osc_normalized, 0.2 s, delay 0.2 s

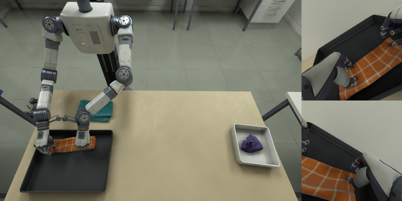R 756 -202 33, 40 17 -90, 91 1 41, 14, tips 15 25 124, 15 65 125, 7 44 73, -10 40 65, -22 39 59. L 712 -32 25, 2 -17 -98, -100 0 -2, 18, tips 15 -23 124, 15 -70 126, 6 -43 74, -10 -40 67, -21 -39 59. Base. Camera 1000 383 992, -54 1 -84, 0 100 2

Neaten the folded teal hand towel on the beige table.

[0.012, -0.025, 0.104, -0.002, 0.088, -0.001, 0.74, -0.001, 0.008, -0.002, 0.000, 0.000, 0.000, 0.000, 0.000, 0.000, 0.000, 0.000, 0.000, 0.000, 0.000, 0.000, 0.000, 0.001, 0.115, 0.000, 0.000, 0.000, 0.61, 0.000, 0.000, 0.000, 0.000, 0.000, 0.000, 0.000, 0.000, 0.000, 0.000, 0.000, 0.000, 0.000, 0.000, 0.000, 0.000, 0.000, 0.000]
